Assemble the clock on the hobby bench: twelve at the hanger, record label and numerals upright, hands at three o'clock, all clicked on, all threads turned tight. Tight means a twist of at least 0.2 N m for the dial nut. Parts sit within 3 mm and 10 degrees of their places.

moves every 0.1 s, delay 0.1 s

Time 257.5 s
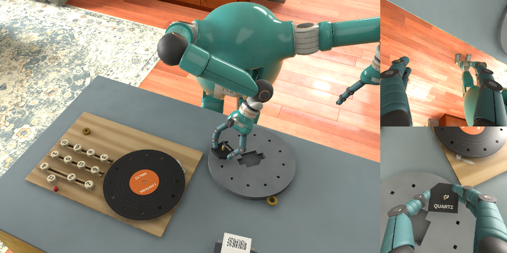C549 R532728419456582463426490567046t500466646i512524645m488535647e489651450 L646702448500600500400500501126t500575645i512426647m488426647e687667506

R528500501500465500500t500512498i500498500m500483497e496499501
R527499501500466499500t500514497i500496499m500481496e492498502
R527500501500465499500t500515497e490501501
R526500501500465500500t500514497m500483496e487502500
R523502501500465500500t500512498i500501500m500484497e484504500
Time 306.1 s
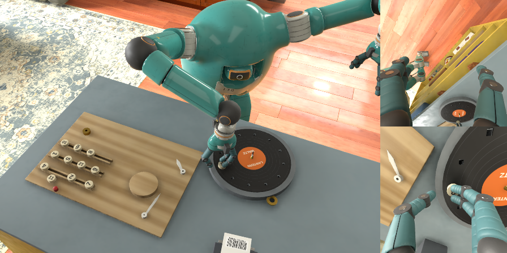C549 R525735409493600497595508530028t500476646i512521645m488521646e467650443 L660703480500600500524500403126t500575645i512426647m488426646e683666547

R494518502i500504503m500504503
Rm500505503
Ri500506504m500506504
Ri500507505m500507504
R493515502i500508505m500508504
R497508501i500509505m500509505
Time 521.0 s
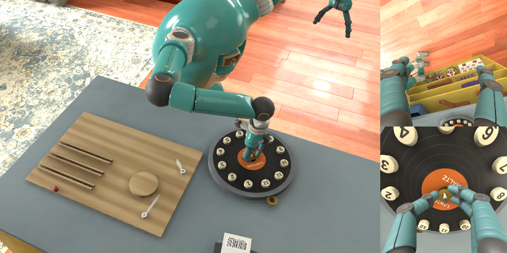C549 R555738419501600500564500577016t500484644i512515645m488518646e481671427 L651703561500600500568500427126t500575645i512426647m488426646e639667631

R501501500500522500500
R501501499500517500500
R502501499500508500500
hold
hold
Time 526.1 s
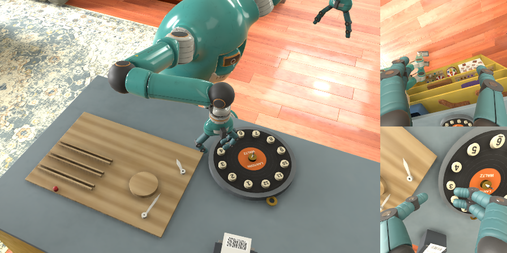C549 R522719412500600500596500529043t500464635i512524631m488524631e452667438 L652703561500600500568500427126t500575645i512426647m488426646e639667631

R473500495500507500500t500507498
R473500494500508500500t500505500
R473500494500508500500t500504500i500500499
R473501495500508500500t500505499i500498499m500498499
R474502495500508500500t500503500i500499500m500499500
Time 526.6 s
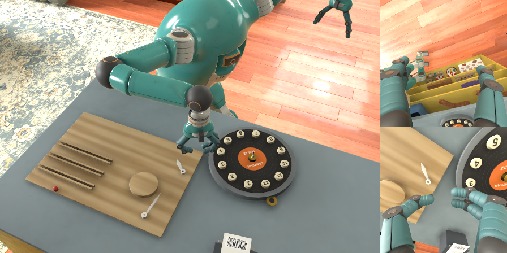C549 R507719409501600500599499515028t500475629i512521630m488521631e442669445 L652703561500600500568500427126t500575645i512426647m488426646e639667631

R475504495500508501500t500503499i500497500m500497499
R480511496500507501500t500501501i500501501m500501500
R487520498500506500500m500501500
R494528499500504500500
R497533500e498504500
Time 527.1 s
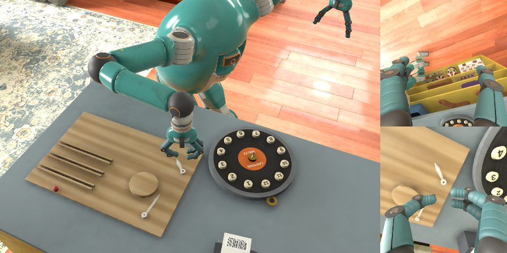C549 R496724407500600500600500501024t500479630i512520631m488520630e435670451 L652703561500600500568500427126t500575645i512426647m488426646e639667631

R500532500
R501527500
R500519500
R500509500
R500503500
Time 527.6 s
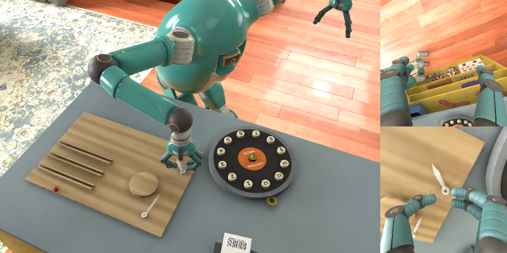C549 R495739407500600500600500500024t500479630i512521631m488520630e435670450 L652703561500600500568500427126t500575645i512426647m488426646e639666631

R500501500
hold
hold
R501501499
R502503498
R502506498
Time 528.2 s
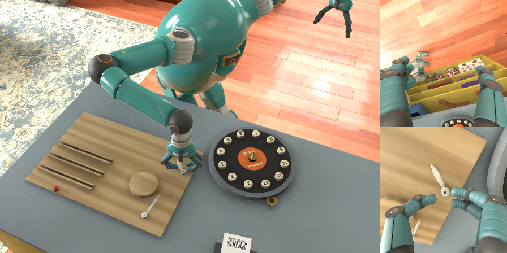C549 R496740407500600500600500500024t500479630i512521631m488520630e435670450 L652703561500600500568500427126t500575645i512426647m488426646e639666631

R501509499
R500510500
R500509500
R500507500
R500505500
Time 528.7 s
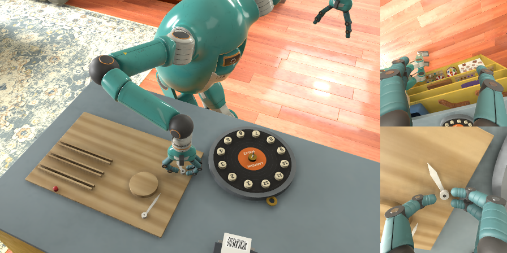C549 R496745406500600500600500500024t500479630i512521631m488520630e437670449 L652703561500600500568500427126t500575645i512426647m488426646e639666631

hold
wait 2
Rt500505500i500495500m500495500
hold
Rt500505500i500495500m500495500
Rt500503500i500495500m500495500
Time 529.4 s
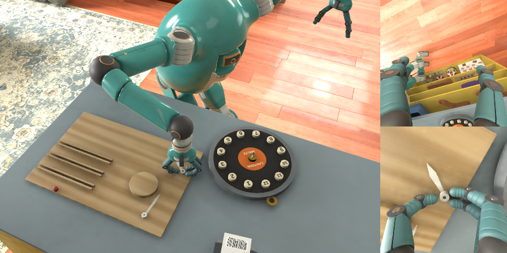C549 R496746406500600500600500500018t500482630i512517631m488517630e437670449 L652703561500600500568500427126t500575645i512426647m488426646e639666631

Rt500503500i500495500m500495500
Rt500503500i500495500m500495500
Rt500504500i500495500m500495500
Rt500499499i500500499m500495500
Rt500500499i500498499m500499500
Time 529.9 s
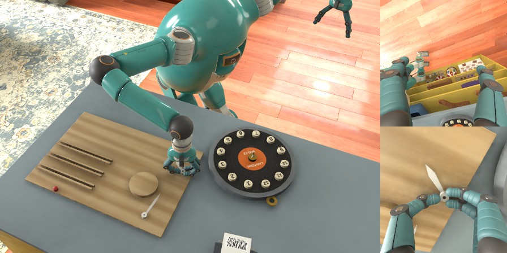C549 R496746406500600500600500500008t500486630i512512631m488510631e437670449 L652703561500600500568500427126t500575645i512426647m488426646e639666631

Rt500503498i500497498m500499499
hold
Rm500499499
R500499500
R500497500
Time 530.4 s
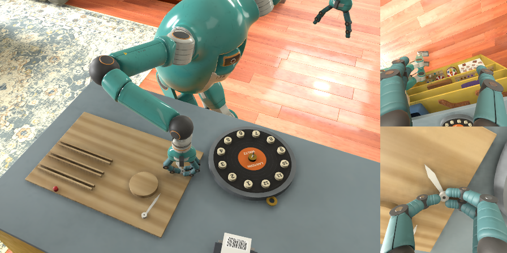C549 R496746406500600500600500500007t500486630i512512631m488510631e437670449 L652703561500600500568500427126t500575645i512426647m488426646e639666631

R501494500
R501490500
R501480500500499500500m500498499
R501466500500497500500
R509460502500489500500
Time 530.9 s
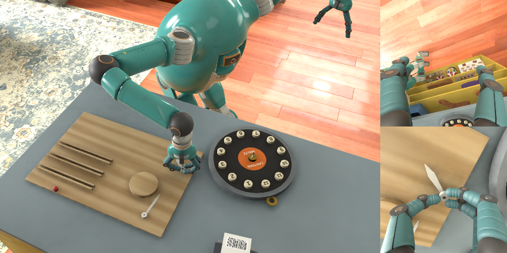C549 R496739407500600500600500501007t500486630i512512631m488510631e436670450 L652703561500600500568500427126t500575645i512426647m488426646e639666631

R522461505501478500500
R539471507501469500500i500496498m500498498
R553485510500465500500
R561495512500463500500
R564499513500463500500
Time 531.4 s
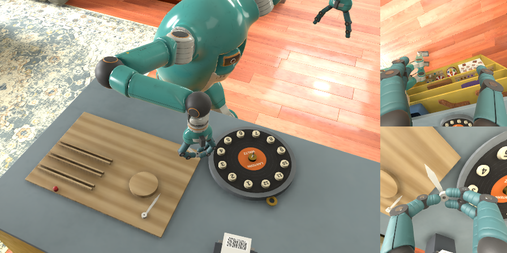C549 R511724410500600500591500542007t500486630i512511631m488509630e444668443 L652703561500600500568500427126t500575645i512426647m488426646e639666631

R564501513500464500500e551493476
R564501513500464500500m500498499
R560500512500464499500
R552503511500464499500
R537505507500470500500
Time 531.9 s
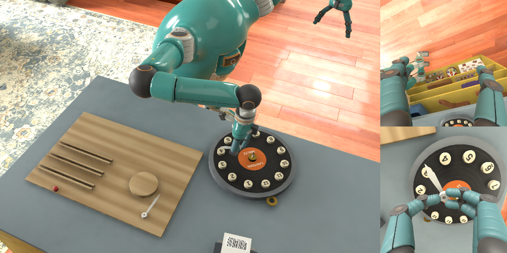C549 R545724417500600500544500590007t500486630i512511631m488509630e472666430 L652703561500600500568500427126t500575645i512426647m488426646e639667631

R520506504500480500500t500502499i500497499
R507508501500489499500
R502509500m500499500
R500508500
R500507501
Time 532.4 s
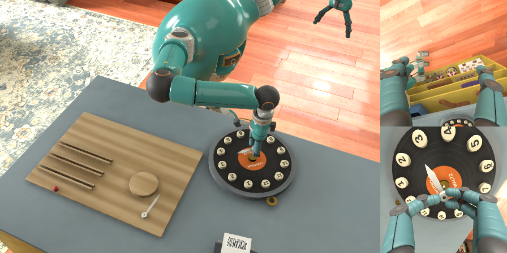C549 R556727419500600500511500599007t500486630i512511631m488510630e482667428 L652703561500600500568500427126t500575645i512426647m488426646e639667631

R499505500
R499503500
R500502500
hold
hold
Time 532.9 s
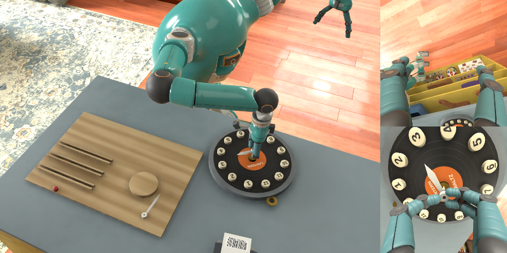C549 R556730419500600500512500599007t500486630i512511631m488510630e482668428 L652703561500600500568500427126t500575645i512426647m488426646e639667631

hold
R500501499501501499500
R501503499503503499500
R500505500
R500507501
R500510500
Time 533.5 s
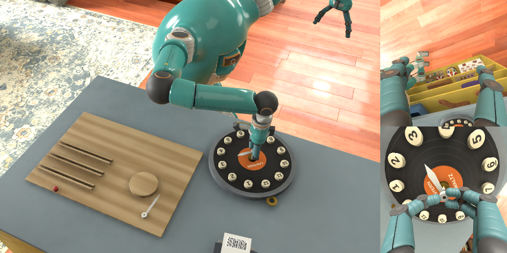C549 R556731419501600503514497599007t500486630i512511631m488510630e482669428 L652703561500600500568500427126t500575645i512426647m488426646e639667631

R500512500
R500511500
R500509500
R500507500
R500505500
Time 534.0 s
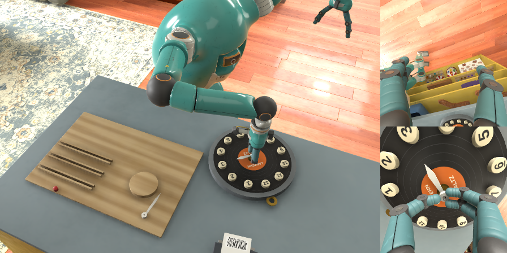C549 R556736419501600503514497599007t500486630i512511631m488510630e482671427 L652703561500600500568500427126t500575645i512426647m488426646e639667631

hold
hold
hold
Rt500504498i500495497m500497498
Rt500507497i500492496m500494497
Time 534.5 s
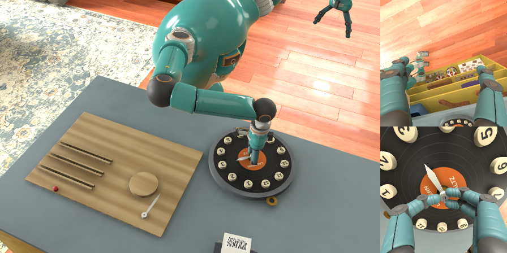C549 R556737419501600503514497599007t500486630i512511631m488510630e482671427 L652703561500600500568500427126t500575645i512426647m488426646e639667631

Rt500509496i500491495m500493496
hold
Rt500509495i500490494
hold
R500501500
R499504500
R498508500
